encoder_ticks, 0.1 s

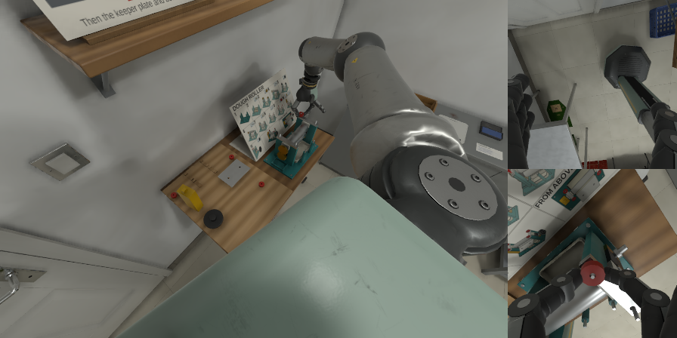R joints 95 48 -143 37 -57 40 -157, 560 -653 173, 1 0 -100, -38 -92 0, 18, tips 0 -18 144, 23 100 131, 0 17 146, -23 104 128. L joints 21 146 -8 115 -83 57 -166, 294 468 577, 0 -2 -100, 0 -100 2, 126, tips 0 76 145, 23 -74 147, 0 -74 147, -23 -74 147. Torso joints 933. Base. Head -36 56. Camera 112 -43 767, 45 -32 -83, -59 -81 0
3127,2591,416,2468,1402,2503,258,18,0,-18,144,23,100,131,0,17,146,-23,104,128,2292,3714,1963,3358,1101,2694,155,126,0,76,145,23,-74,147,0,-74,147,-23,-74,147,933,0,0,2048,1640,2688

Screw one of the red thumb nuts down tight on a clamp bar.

3093,2580,479,2411,1347,2490,448,3,0,15,124,23,104,127,0,-30,112,-23,105,127,2292,3714,1963,3359,1101,2694,156,126,0,76,145,23,-74,147,0,-74,147,-23,-74,147,933,0,0,2048,1642,2688
